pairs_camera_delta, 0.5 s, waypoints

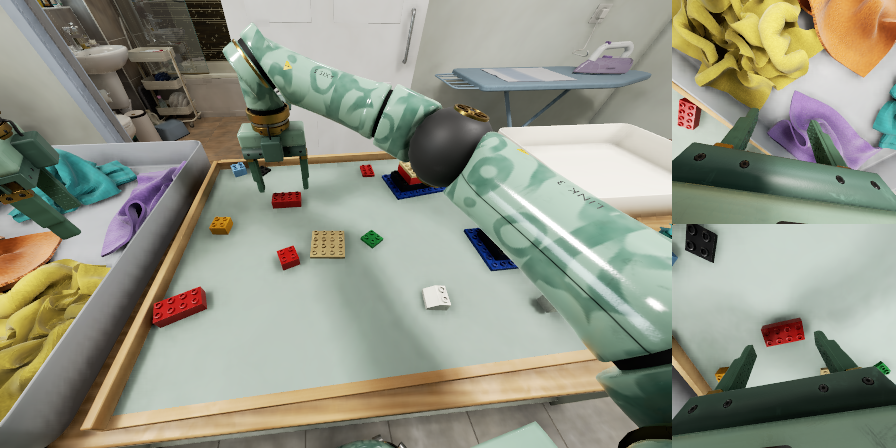R -111 -85 474, 1 69 72, 99 -8 7, 82. L -410 -14 341, 0 69 72, -62 -57 54, 69. Base. Head -14 46. Camera 352, 0 -69 -72

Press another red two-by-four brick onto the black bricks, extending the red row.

R: position x=-1 y=+5 z=+6 rotation rx=+0.3 ry=+0.3 rz=+1.0 | L: position x=+1 y=+0 z=+0 | base forward=+0 left=+0 turn_left=+0.0
